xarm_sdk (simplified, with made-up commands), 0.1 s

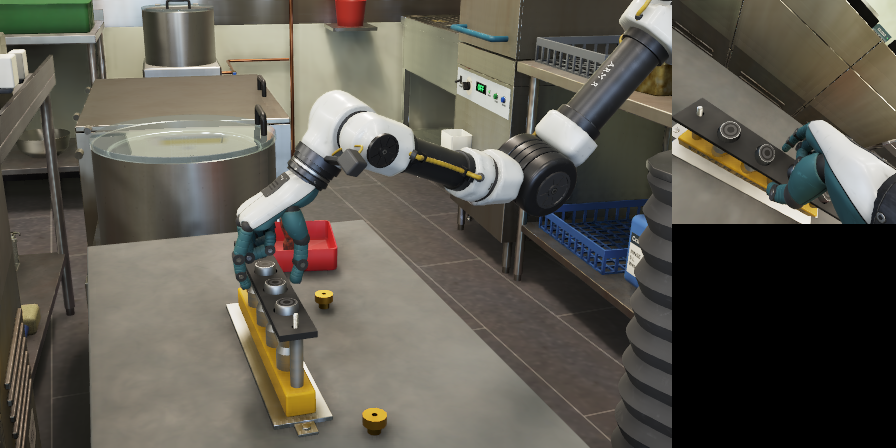R 588 -377 119, 1 2 -100, 94 -34 0, 33, tips 16 14 124, 15 80 126, 6 44 66, -10 41 58, -22 41 52. Base. Camera 1088 447 538, -56 -76 -34, -81 59 0
arm.set_servo_cartesian([588.0, -376.9, 118.5, -179.9, -1.2, 70.0])
arm.set_gripper_position(296)
arm.move_thumb(15.5, 13.7, 124.4)
arm.move_index(15.3, 80.1, 125.5)
arm.move_middle(6.1, 44.2, 65.7)
arm.move_ring(-10.0, 40.8, 58.2)
arm.move_little(-22.0, 40.8, 52.3)
base.move(0.0, 0.0, 0.0)

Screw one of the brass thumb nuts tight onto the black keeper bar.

arm.set_servo_cartesian([581.7, -376.1, 144.5, -179.8, -1.2, 72.0])
arm.set_gripper_position(307)
arm.move_thumb(15.7, 12.7, 124.4)
arm.move_index(15.5, 80.3, 125.5)
arm.move_middle(6.1, 44.3, 71.7)
arm.move_ring(-10.2, 40.8, 62.0)
arm.move_little(-21.0, 38.8, 56.3)
base.move(0.1, -0.2, 0.0)
